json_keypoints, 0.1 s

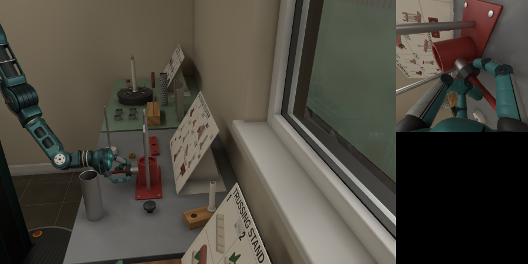R 580 -64 77, 69 46 -56, -70 21 -68, 49, tips 0 29 107, 30 17 153, -30 17 153. Base. Camera 934 -1087 766, -8 89 -45, 100 9 1
{"arm": {"points": [497.8, -119.4, 143.6, 604.3, -70.9, 100.2, 556.4, -56.5, 53.2], "thumb": [0.0, 29.3, 106.7], "index": [29.6, 17.1, 152.9], "middle": [-29.8, 17.2, 153.1]}, "base": [0.0, 0.0, 0.000]}

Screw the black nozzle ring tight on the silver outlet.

{"arm": {"points": [497.8, -119.4, 143.5, 608.0, -72.0, 103.7, 552.6, -55.3, 49.4], "thumb": [0.0, 29.1, 106.6], "index": [36.4, 21.0, 152.9], "middle": [-36.8, 21.2, 153.0]}}
